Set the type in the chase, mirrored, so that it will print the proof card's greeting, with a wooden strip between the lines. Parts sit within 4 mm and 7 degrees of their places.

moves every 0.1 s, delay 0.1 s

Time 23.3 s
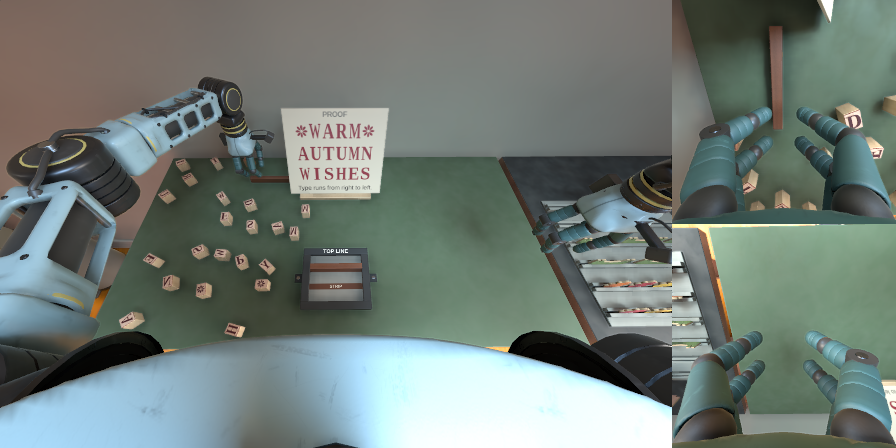C561 R608597296500600500400500501044t519470631i519530631m481530631r481470631e625560223 L437629373501600499498499400025t519521631i519479631m481480631r481520631e416560300 E500560

hold
hold
hold
L500512499
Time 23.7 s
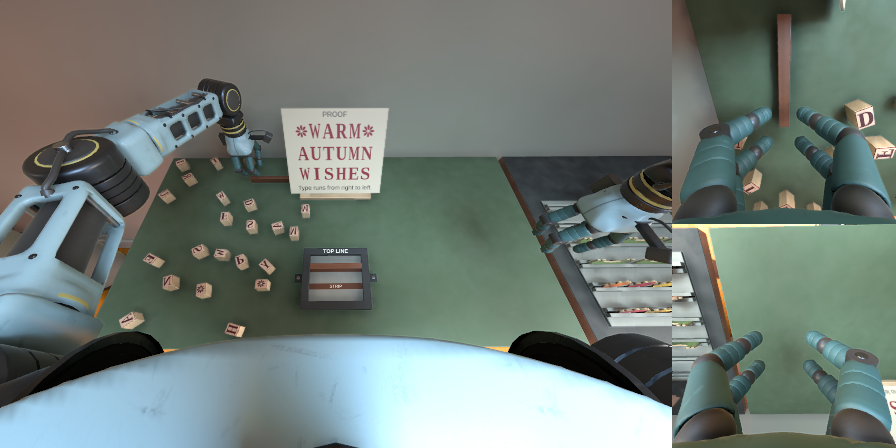C561 R608597296500600500400500501044t519470631i519530631m481530631r481470631e625560223 L436630374500600500498500400025t519521631i519479631m481480631r481520631e417560301 E500560

L500524499
L499529499500499500500
L499526499
L499519499
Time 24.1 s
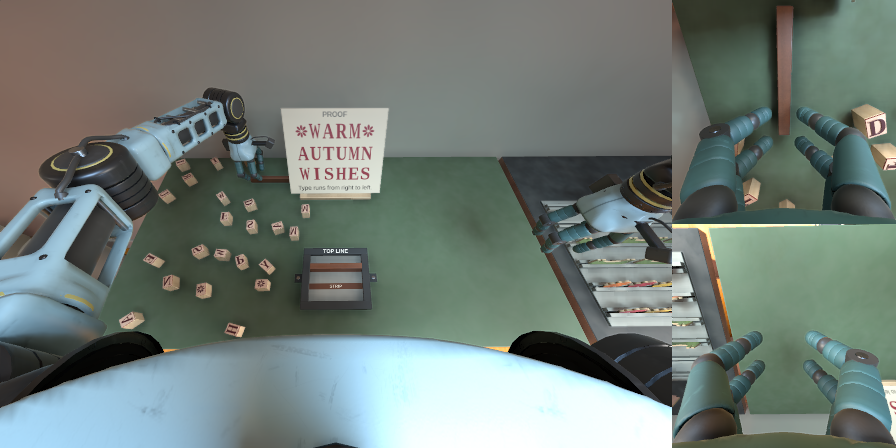C561 R608597296500600500400500501044t519470631i519530631m481530631r481470631e625560223 L436636374500600500499500400025t519521631i519479631m481480631r481520631e420563301 E500560

L500512498t500495500i500505500m500505500r500495500
Li500509500m500509500r500491500
Lt500495500i500504500m500504500r500496500
L499500499t500495500i500504500m500504500r500496500
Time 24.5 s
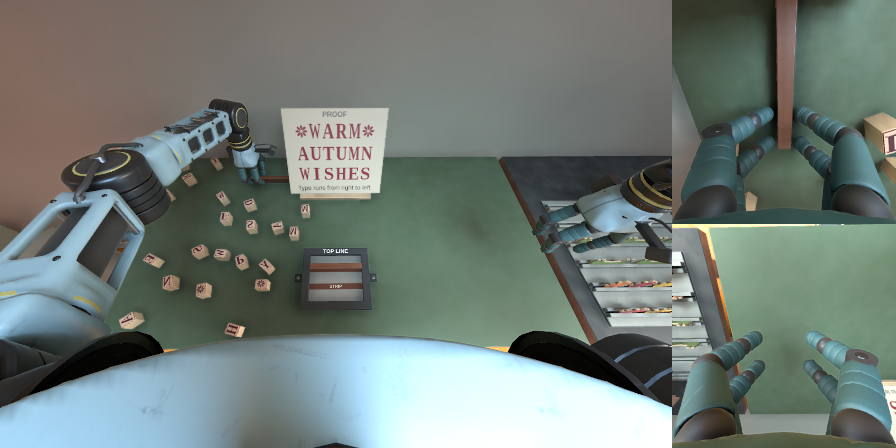C561 R608597296500600500400500501044t519470631i519530631m481530631r481470631e625560223 L436641374500600500499500400018t519517631i519483631m481483631r481517631e422566301 E500560

Lt500499500i500501500m500501500r500499500
Lt500497498i500506498m500506498r500494498
Lt500494497i500511496m500511496r500490496
Lt500492497i500513495m500513495r500487495
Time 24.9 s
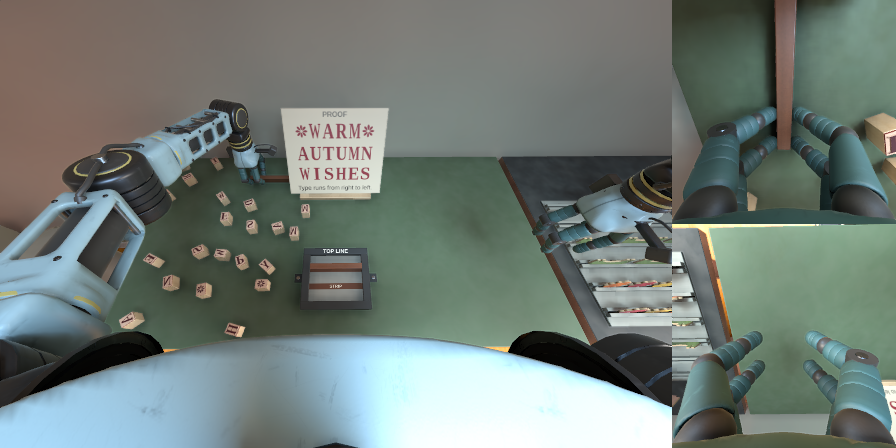C561 R608597296500600500400500501044t519470631i519530631m481530631r481470631e625560223 L436641374500600500499500400013t519515631i519486631m481486631r481514631e422566302 E500560

L499498498
L499492498
L499484498
L500472499
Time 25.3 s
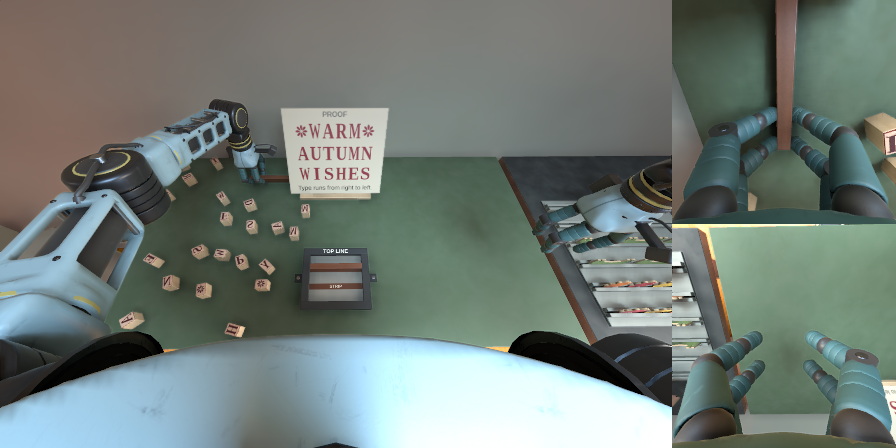C561 R608597296500600500400500501044t519470631i519530631m481530631r481470631e625560223 L436641374500600500499500400010t519513630i519487631m481487631r481513630e422566301 E500560

L498464497e485480498
L487465490
L473472480
L462481464
